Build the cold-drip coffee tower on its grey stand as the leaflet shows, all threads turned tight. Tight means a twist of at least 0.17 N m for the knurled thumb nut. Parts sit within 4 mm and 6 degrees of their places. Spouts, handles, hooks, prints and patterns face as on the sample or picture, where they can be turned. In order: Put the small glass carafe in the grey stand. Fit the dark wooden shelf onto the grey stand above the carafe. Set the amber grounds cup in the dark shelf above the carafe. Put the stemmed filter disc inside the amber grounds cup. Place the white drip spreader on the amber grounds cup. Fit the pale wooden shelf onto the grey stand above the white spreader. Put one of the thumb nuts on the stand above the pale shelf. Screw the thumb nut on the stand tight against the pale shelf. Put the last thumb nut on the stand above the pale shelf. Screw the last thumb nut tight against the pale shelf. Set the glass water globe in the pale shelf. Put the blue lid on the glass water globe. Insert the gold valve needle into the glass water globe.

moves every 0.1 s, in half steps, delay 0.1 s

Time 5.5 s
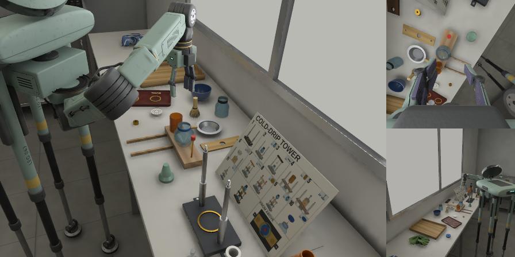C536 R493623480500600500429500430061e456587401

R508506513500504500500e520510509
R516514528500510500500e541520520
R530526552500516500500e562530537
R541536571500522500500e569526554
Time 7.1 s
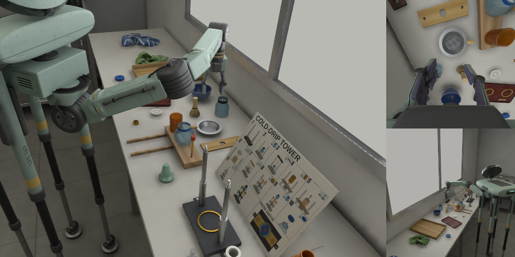C536 R526652537499600499401499488061e490601453

R549542586502528498500
R546538578502526498500
R538534567502522498500
R529524548502516498500
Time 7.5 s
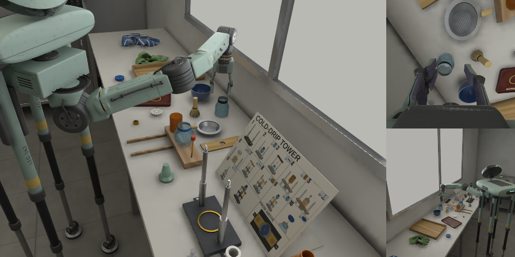C536 R536661554499600499400499507061e491608475

R521516531502512498500
R513508518
hold
hold
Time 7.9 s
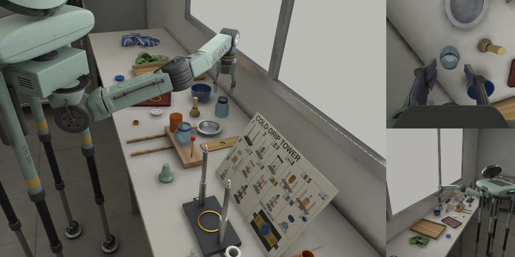C536 R539664560499600500401500514061e490612485

R502500500
R502500500500502500500
hold
hold
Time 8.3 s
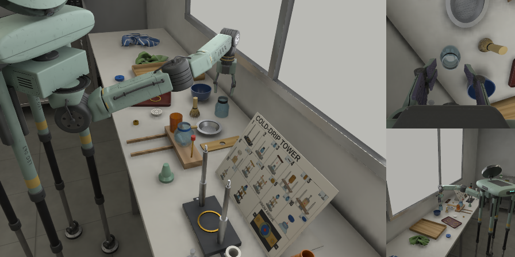C536 R540664560500600500401500515061e490613486

R500514500
R500530502
R502542500
R502540500
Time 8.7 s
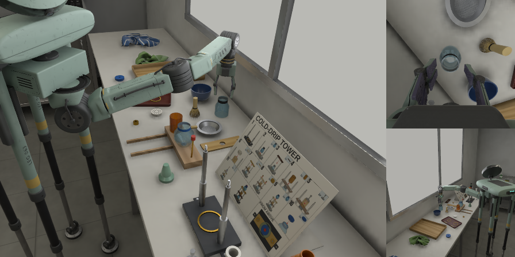C536 R540668561500600500401500515061e490614485

R500534500
R500522502500500500479
R500512500
hold
